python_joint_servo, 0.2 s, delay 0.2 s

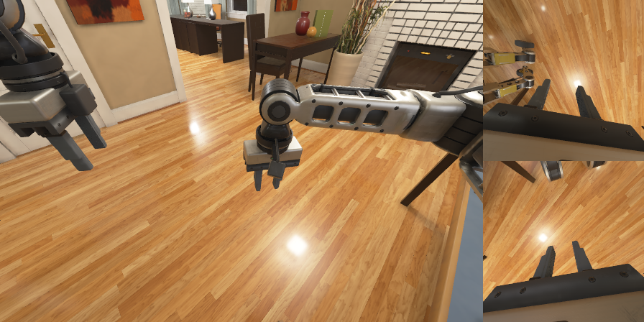R joints 86 40 -87 112 87 -92 73, 400 -129 100, 0 0 -100, 2 100 0, 34. L joints 104 48 -83 104 -77 103 146, 420 203 232, 1 0 -100, 100 -4 1, 50. Torso joints 363. Base. Camera 121 -15 442, 73 -13 -67, -18 -98 0
right.servo_j([1.500, 0.693, -1.515, 1.952, 1.520, -1.601, 1.281])
right.gripper.move(0.034)
left.servo_j([1.807, 0.841, -1.456, 1.823, -1.343, 1.805, 2.552])
left.gripper.move(0.050)
torso.move(0.363)
base.move(0.000, 0.000, 0.000)

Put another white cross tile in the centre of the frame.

right.servo_j([1.499, 0.695, -1.514, 1.949, 1.521, -1.600, 1.276])
left.servo_j([1.806, 0.840, -1.457, 1.820, -1.344, 1.805, 2.550])
base.move(-0.046, -0.002, 0.065)
